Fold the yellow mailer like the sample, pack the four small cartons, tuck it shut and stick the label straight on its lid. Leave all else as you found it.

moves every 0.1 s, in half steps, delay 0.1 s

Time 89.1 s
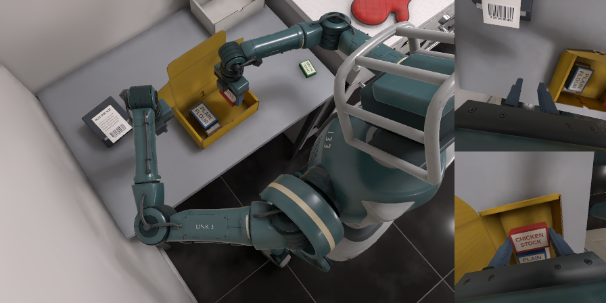C570 R496761395500600500563500423068e568708420 L444747357500600500578500563031e455708284

R502574501
R502570501
R500554500
R500536500502500501514
hold
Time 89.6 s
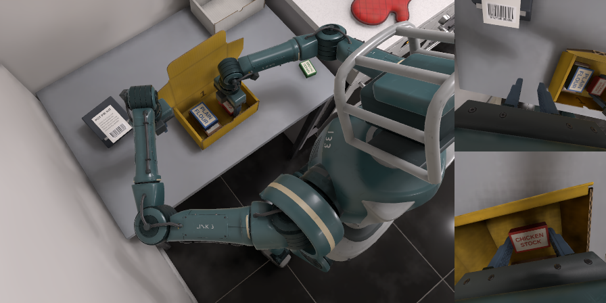C570 R496778395500600500563500422068e568715416 L444747357500600500578500563031e455708284

R500504500
hold
R500494500
R500460500
R500422500
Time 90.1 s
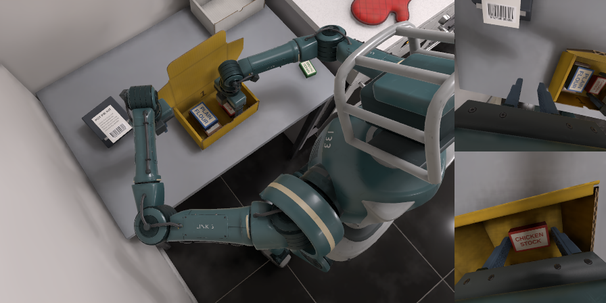C570 R496778395500600500563500422082e568716416 L444747357500600500578500563031e455708284

R502404501500498500500
R511408505498494499497
R542436523498478499500
R574466541500462500496
R591486551501452498500
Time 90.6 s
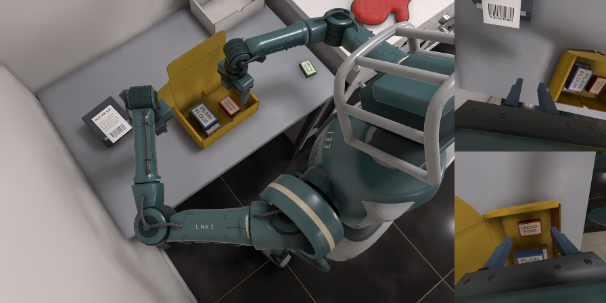C570 R502757398499600500571500430076e571707422 L444747357500600500578500563031e455708284

R593490552501450498500
R595496553500450497500
R595500553498450499497
R596506552498448499500
R596512552501448498497
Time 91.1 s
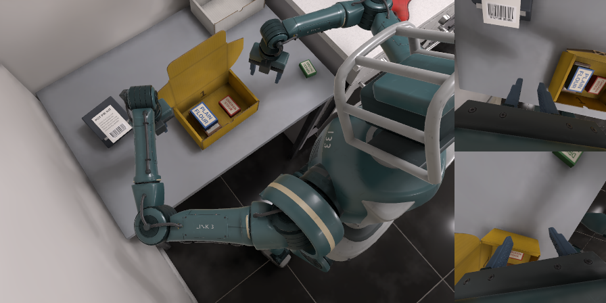C570 R528756412499600500595501469073e597704434 L444747357500600500578500563031e455708284

R594518550501450498500
R593522552500450497497
R591526551498450499500
R591528551500450500500
R591530551501448498500
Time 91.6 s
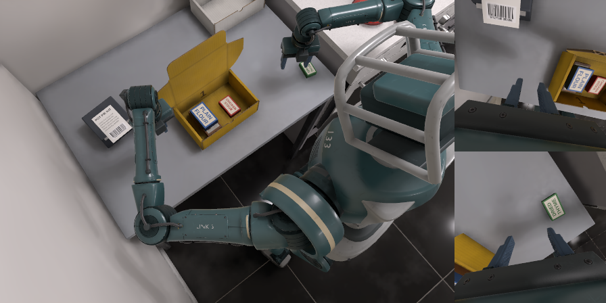C570 R553761426500600500599500516067e625701436 L444747357500600500578500563031e455708284

R585528546501452498500
R553516528500470500500
R517504510500490500497
R499500502501498498497
R497500500501500498497
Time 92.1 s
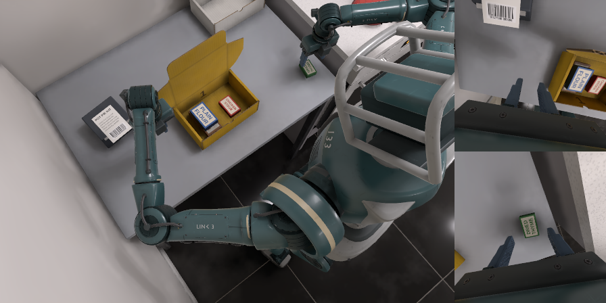C570 R567766434500600500590500543064e642699432 L444747357500600500578500563031e455708284

R500500500
hold
hold
R499534502500500500497
R500566503
R502572501498500499497
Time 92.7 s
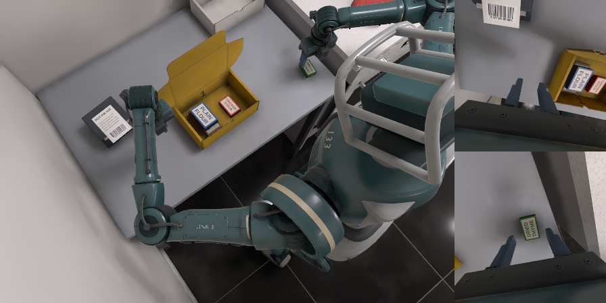C570 R567771434500600500590500543061e641700432 L444747357500600500578500563031e455708284

R502556501
R500532500500500500497
hold
R500502500502500501497
R500500500
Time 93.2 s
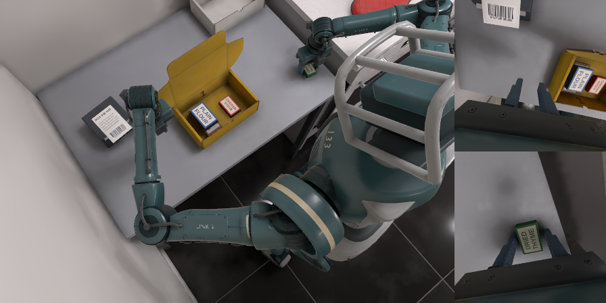C570 R567781434500600500590500543052e639704432 L444747357500600500578500563031e455708284

R500500500500500500497
hold
R500500500500500500497
hold
R500500500500500500497
